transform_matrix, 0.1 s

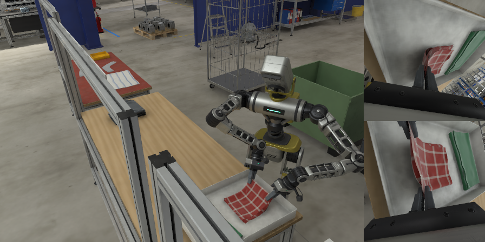R 387 -9 871, 61 5 -79, 73 -42 54, 4. L 459 116 871, 27 -55 -79, 73 -41 54, 5. Base. Camera 1544 361 1977, -71 -49 -51, -54 84 -6
right matrix: 0.308 0.733 0.606 0.387 0.907 -0.419 0.045 -0.009 0.287 0.536 -0.794 0.871; gripper: 0.004
left matrix: 0.624 0.732 0.272 0.459 0.726 -0.415 -0.549 0.116 -0.289 0.540 -0.790 0.871; gripper: 0.005
base: 0.000 0.000 0.000

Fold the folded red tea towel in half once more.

right matrix: 0.287 0.675 0.680 0.388 0.921 -0.390 -0.002 -0.009 0.263 0.626 -0.734 0.881; gripper: 0.003
left matrix: 0.655 0.674 0.343 0.459 0.708 -0.387 -0.590 0.116 -0.265 0.630 -0.731 0.880; gripper: 0.004
